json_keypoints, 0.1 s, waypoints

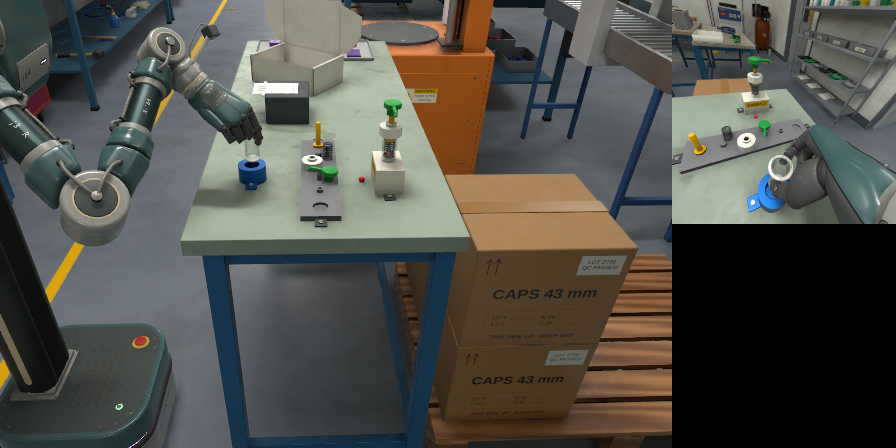R 505 -20 100, 30 34 -89, 75 -66 0, 13, tips 15 27 125, 15 65 126, 6 45 63, -10 42 56, -22 42 51. Base. Camera 619 -1002 554, 5 83 -56, 100 -5 2
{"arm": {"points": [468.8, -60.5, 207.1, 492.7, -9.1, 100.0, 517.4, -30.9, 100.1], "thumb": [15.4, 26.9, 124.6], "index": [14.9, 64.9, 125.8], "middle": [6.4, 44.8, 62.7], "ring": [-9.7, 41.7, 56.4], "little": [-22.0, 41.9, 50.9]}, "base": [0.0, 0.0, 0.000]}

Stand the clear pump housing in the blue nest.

{"arm": {"points": [465.3, -57.2, 201.2, 492.8, -9.0, 94.3, 508.0, -22.1, 94.2], "thumb": [16.7, 43.1, 120.4], "index": [18.0, 49.6, 121.6], "middle": [6.4, 45.0, 62.3], "ring": [-10.7, 43.7, 55.4], "little": [-21.5, 41.2, 51.2]}, "base": [0.1, -0.2, 0.000]}
